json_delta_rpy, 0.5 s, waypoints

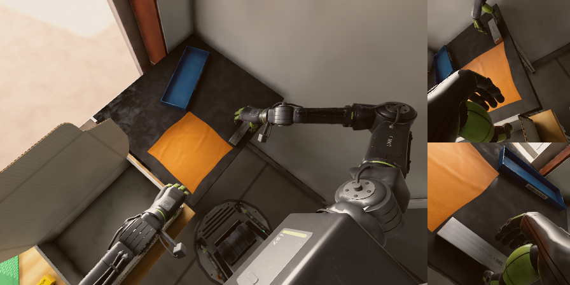R 414 -323 33, 0 -1 -100, 97 26 0, 50, tips 15 15 125, 21 80 125, 4 81 125, -12 81 122, -28 84 110. L 335 87 118, 0 0 -100, -31 95 0, 34, tips 15 -22 125, 21 -71 125, 4 -71 125, -12 -72 122, -28 -74 109. Base. Camera 257 48 835, 22 -26 -94, -66 -75 5

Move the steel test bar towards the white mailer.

{"right": {"position": {"x": -0.8, "y": -1.3, "z": -23.1}, "rotation": {"roll": 0.1, "pitch": -0.1, "yaw": 0.0}, "grip": 0.49, "thumb": {"thumb_x": -0.1, "thumb_y": 0.9, "thumb_z": 0.0}, "index": {"index_x": 0.0, "index_y": -1.8, "index_z": 0.0}, "middle": {"middle_x": 0.0, "middle_y": -2.7, "middle_z": 0.0}, "ring": {"ring_x": 0.0, "ring_y": -0.9, "ring_z": 0.0}, "little": {"little_x": 0.0, "little_y": -3.1, "little_z": -0.2}}, "left": {"position": {"x": -0.2, "y": 0.4, "z": 0.0}, "thumb": {"thumb_x": 0.2, "thumb_y": 0.0, "thumb_z": 0.1}, "index": {"index_x": 0.0, "index_y": -0.5, "index_z": 0.2}, "middle": {"middle_x": 0.0, "middle_y": 0.0, "middle_z": -0.4}, "ring": {"ring_x": 0.0, "ring_y": -0.3, "ring_z": 0.0}, "little": {"little_x": 0.1, "little_y": -0.3, "little_z": 0.0}}, "base": {"forward": -0.2, "left": -0.1, "turn_left": 0.0}}
